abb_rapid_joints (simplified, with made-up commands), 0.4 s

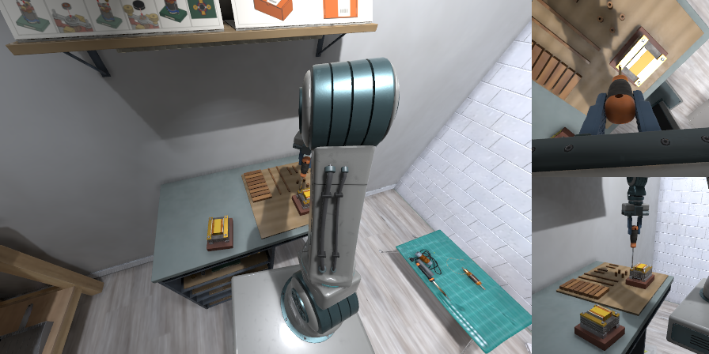R joints -13 15 -32 109 9 58 14, 488 -107 270, 1 -1 -100, -59 -81 0, 31. Torso joints 588. Base. Camera 1 136 749, 67 -11 -73, -17 -99 0
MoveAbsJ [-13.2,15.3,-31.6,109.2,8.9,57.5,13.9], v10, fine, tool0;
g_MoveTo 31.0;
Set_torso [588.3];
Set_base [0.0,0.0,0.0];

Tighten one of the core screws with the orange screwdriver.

MoveAbsJ [-20.2,16.7,-40.0,109.6,12.2,57.5,62.8], v100, fine, tool0;
g_MoveTo 21.4;
